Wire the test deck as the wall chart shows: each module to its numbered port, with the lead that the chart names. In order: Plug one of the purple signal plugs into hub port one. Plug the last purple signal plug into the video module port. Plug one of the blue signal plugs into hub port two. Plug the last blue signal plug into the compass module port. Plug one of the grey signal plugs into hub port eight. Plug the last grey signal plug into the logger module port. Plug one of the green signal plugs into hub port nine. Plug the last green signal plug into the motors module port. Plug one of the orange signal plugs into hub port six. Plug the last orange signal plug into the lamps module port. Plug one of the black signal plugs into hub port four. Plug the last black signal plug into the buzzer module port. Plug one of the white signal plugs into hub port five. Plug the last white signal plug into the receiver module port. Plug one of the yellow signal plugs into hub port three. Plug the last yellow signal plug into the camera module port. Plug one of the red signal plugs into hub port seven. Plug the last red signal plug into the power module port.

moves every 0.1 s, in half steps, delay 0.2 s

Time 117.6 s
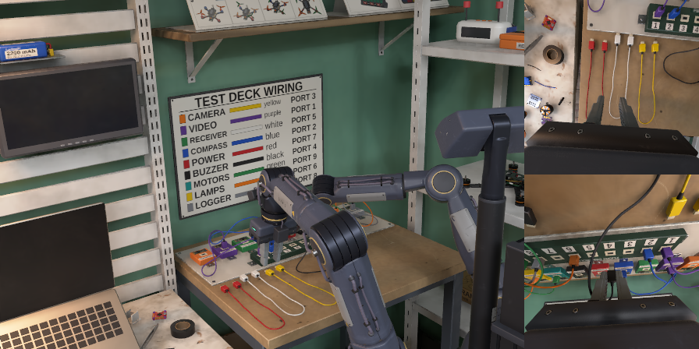C519 R513688676463573558415500447015e611638624 L496677601489598518585500553027e530625517

R502512497
R503526495
R503534495
R504528498
R504522498
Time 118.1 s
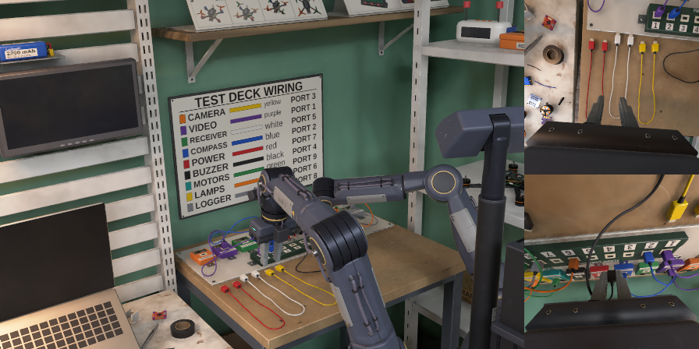C519 R514692675464573558415500447015e611638624 L496677601489598518585500553027e530625517

R503516499
R501516498
R501518498
R503522499
R503528499
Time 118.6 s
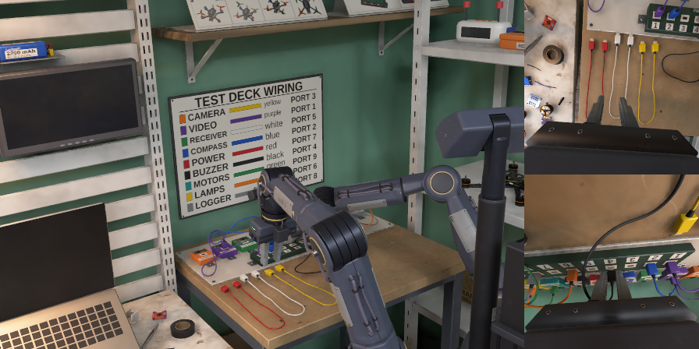C519 R514697675463572558415500447015e610638624 L496677601489598518585500553027e530625517

R501530498
R503522499498500496500
R503524499
hold
hold
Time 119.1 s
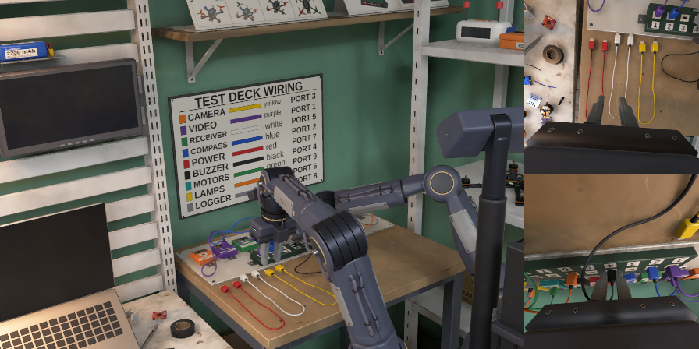C519 R514698675462571559416500446015e610638624 L496677601489598518585500553027e530625517

R503512499
R503504499493500496511
R503502499
hold
hold
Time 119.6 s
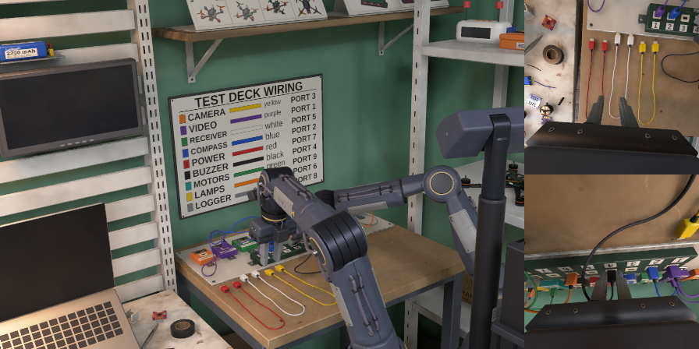C519 R514699675464573558416500446025e610639624 L496677601489598518585500553027e530625517

R502496497
R504490493
R508482488
R513468480501502503500
R517454475498508506500
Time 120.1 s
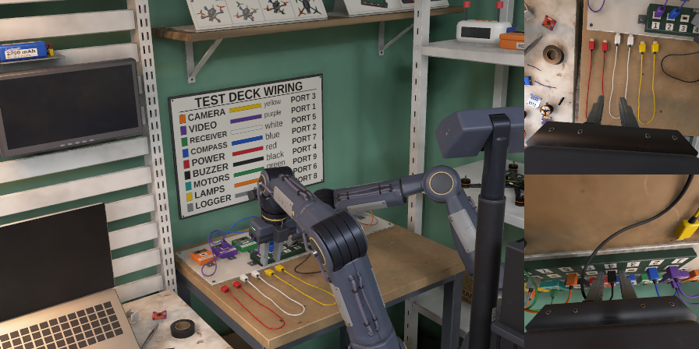C519 R514697674464573557416500446026e610638624 L496677601489598518585500553027e530625517

R515442478490528518500
R511436483480550533500
R511436488475568548500
R516438491473578554500
R528444495472582559500
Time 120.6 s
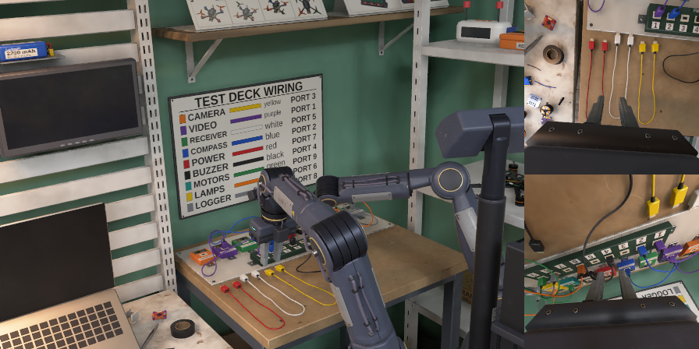C519 R517683669466573560406476477026e613633618 L496677601489598518585500553027e530625517

R541450494473584561500
R557464495475584563500
R563478496477582562500
R567490497476584564500
R567498497478584565500
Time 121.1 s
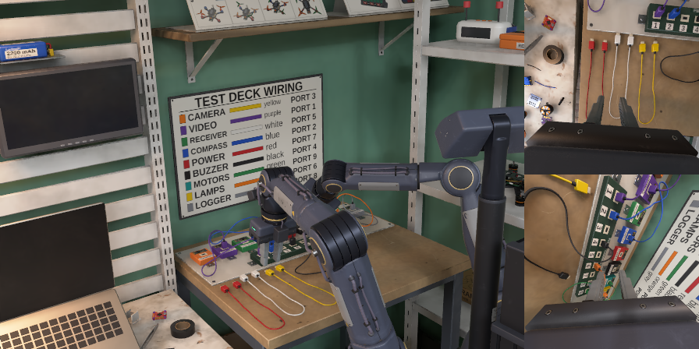C519 R528673668474571565441435547026e619628611 L496677601489598518585500553027e530625517

R566504499481582564500
R568510500482582565500
R560522500482580565500
R552536499484580566500
R534550499486582568500
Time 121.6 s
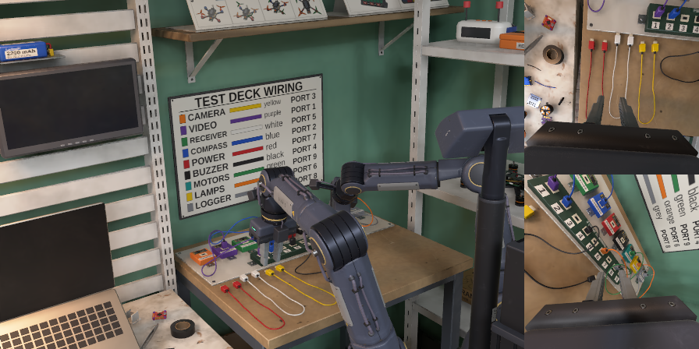C519 R544675668482570569528436572026e630625605 L496677601489598518585500553027e530625517

R520558499489582567500
R508558498492582569500
R504550498494576566500
R502536497494564556500
R501520498496546541500
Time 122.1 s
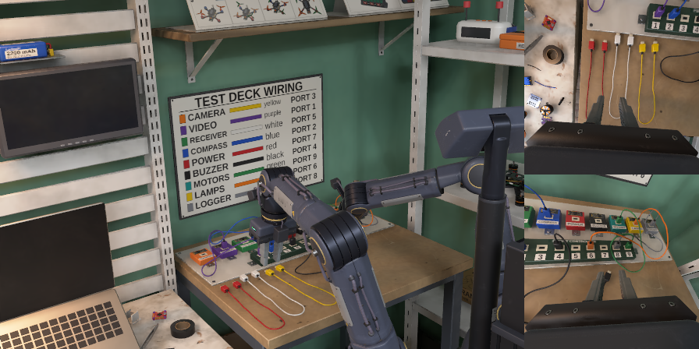C519 R549689668491568573594481530026e625625602 L496677601489598518585500553027e530625517

R501508498499526523500
hold
hold
hold
R502522518497502501500
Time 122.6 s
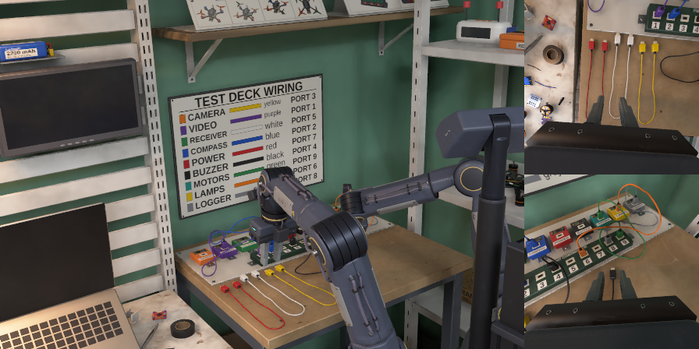C519 R549691668494568573600500509026e622625601 L496677601489598518585500553027e530625517

R501544534494504501500
R502562533494506501500
R500562517497504501500
R502542504
hold
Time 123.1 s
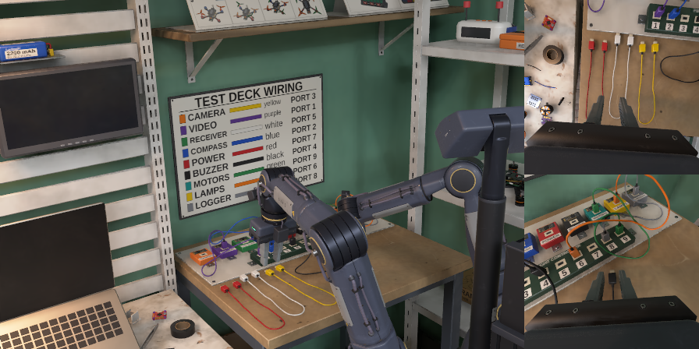C519 R549702674496570571600500506026e616627604 L496677601489598518585500553027e530625517

R501500498
R501498498500500500474
hold
hold
hold
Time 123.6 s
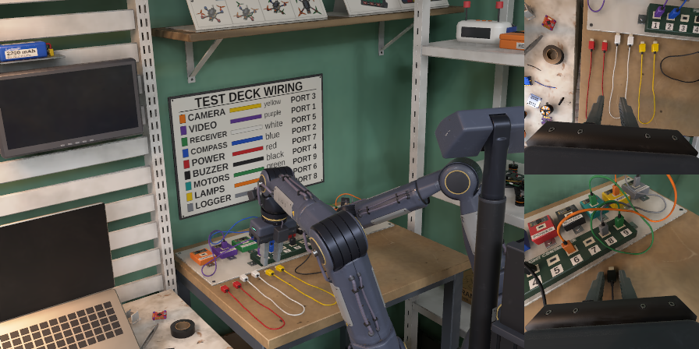C519 R549705674496570571600500505024e615628604 L496677601489598518585500553027e530625517

hold
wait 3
R500482500
R500462500498498499500
R501432498500490493500
R503408499501476481500
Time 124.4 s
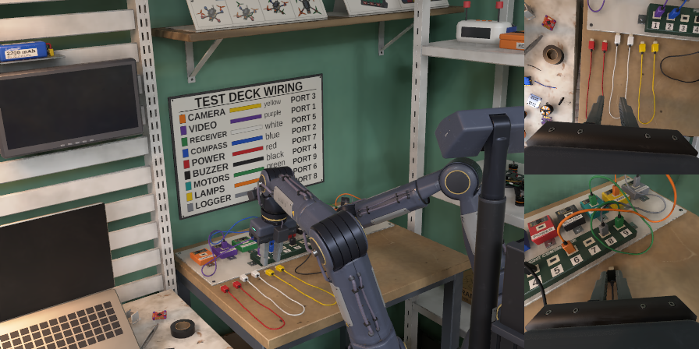C519 R549703674496570571600500506015e617627604 L496677601489598518585500553027e530625517

R502390501503454463500
R501384503505434446500
R497382508508422435500
R493380514508416431500
R484388528510416432500
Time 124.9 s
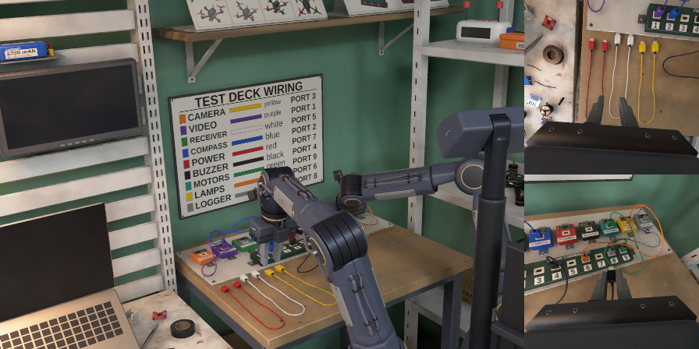C519 R548678674491571570587471541015e627625605 L496677601489598518585500553027e530625517

R475400541513418434500
R461418558516418436500
R452438571517420439500
R449462579516426444500
R449480579517430446500
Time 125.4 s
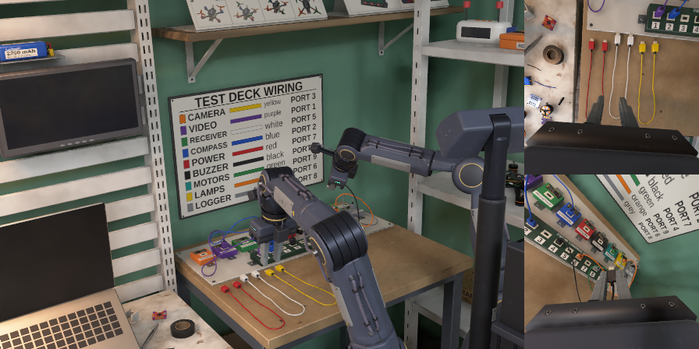C519 R542652684482572567512434574015e619630614 L496677601489598518585500553027e530625517

R451498573518434452500
R454518568518434452500
R456536565518434452500
R466552550519438455500
R480564530521440459500
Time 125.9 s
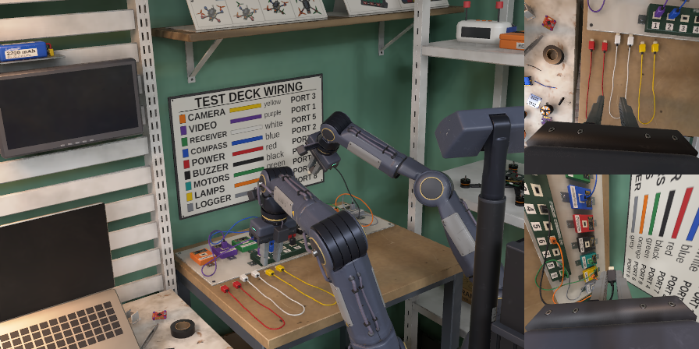C519 R529651703475573564441436550015e598646626 L496677601489598518585500553027e530625517

R493566514519444462500
R497582508520438456500
R497602505525426449500
R498604506529420447500
R496596509527422449500
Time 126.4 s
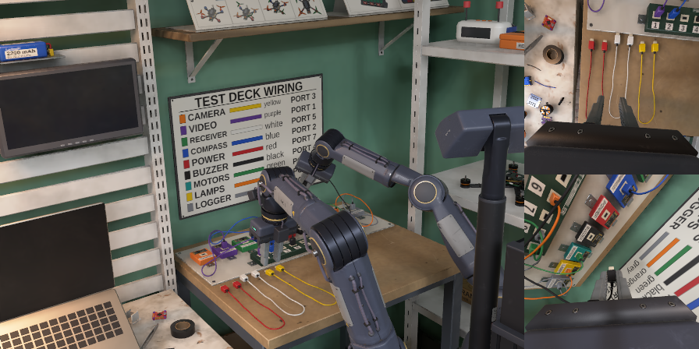C519 R524669710470573561407463498015e607645631 L496677601489598518585500553027e530625517

R491570513522440460500
R489542517513464477500
R493518514507484490500
hold
R500498500500500500500
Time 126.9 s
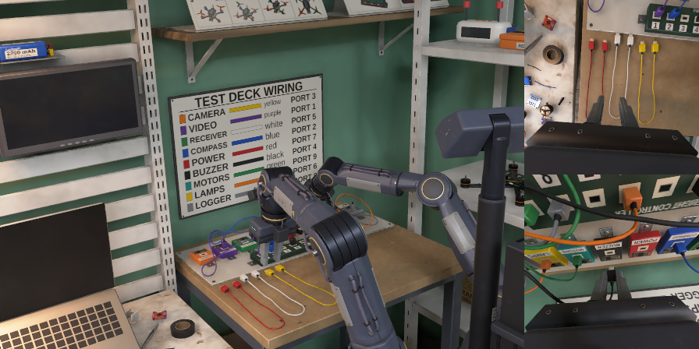C519 R522688713464573558415499447015e610649637 L496677601489598518585500553027e530625517

hold
R501498498
hold
R502506497
R504520493e507502507
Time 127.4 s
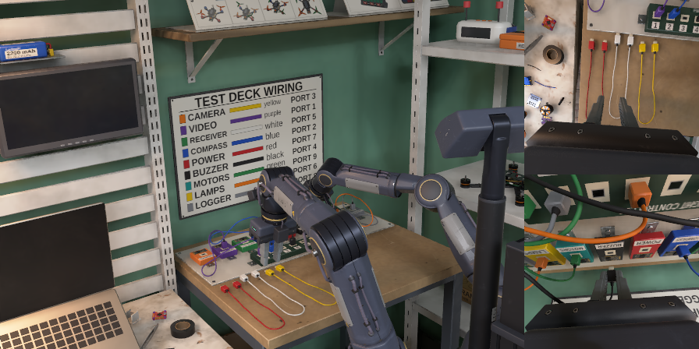C519 R522688714464573557415500447015e609649637 L496677601489598518585500553027e530625517

R504528493
R503530495
R502524497
R501520498
R501516498
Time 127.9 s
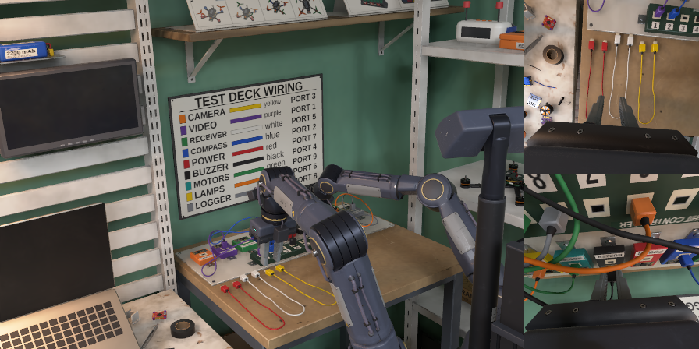C519 R522695713464573558415500447015e611649638 L496677601489598518585500553027e530625517

R503518499
R503520499
R503526499
R501528498
R501528498
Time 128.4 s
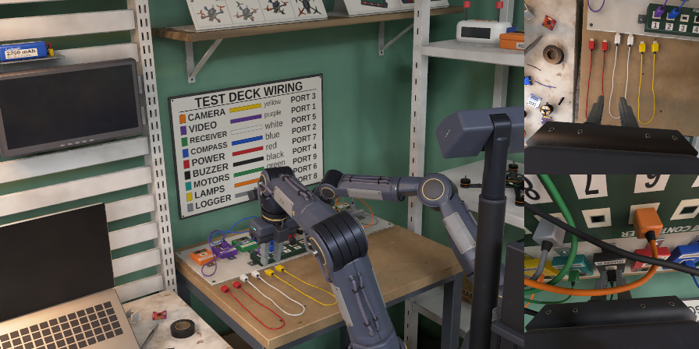C519 R522697713463572559415500447015e611649638 L496677601489598518585500553027e530625517

R501522498
hold
hold
R501512498 L497502515507500504500
R501504498495500497511 L493504536513500509500
R501502498 L486508568523500516500
